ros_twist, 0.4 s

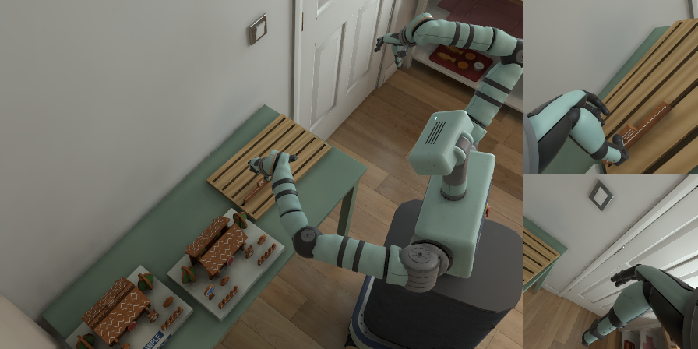R 379 -412 394, 0 0 -100, 87 -50 0, 81, tips 13 -10 103, 18 89 104, 3 90 105. L 671 -4 100, -1 1 -100, -94 33 1, 23, tips 13 -14 90, 14 -64 91, 5 -36 62. Base. Camera 203 912 1647, 25 -50 -83, -92 -40 -4

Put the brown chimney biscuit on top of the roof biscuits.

right_twist: {linear: {x: 0.000, y: 0.001, z: 0.000}, angular: {x: 0.00, y: 0.00, z: 0.00}}
right_gripper: {position: 0.081}
right_thumb: {thumb_x: 0.000, thumb_y: 0.000, thumb_z: 0.000}
right_index: {index_x: 0.000, index_y: 0.000, index_z: 0.000}
right_middle: {middle_x: 0.000, middle_y: 0.000, middle_z: 0.000}
left_twist: {linear: {x: 0.000, y: -0.002, z: -0.023}, angular: {x: 0.00, y: 0.00, z: 0.00}}
left_gripper: {position: 0.024}
left_thumb: {thumb_x: 0.000, thumb_y: 0.000, thumb_z: 0.000}
left_index: {index_x: 0.000, index_y: 0.000, index_z: 0.000}
left_middle: {middle_x: 0.000, middle_y: 0.000, middle_z: 0.000}
cmd_vel: {linear: {x: 0.000, y: 0.000}, angular: {z: 0.000}}
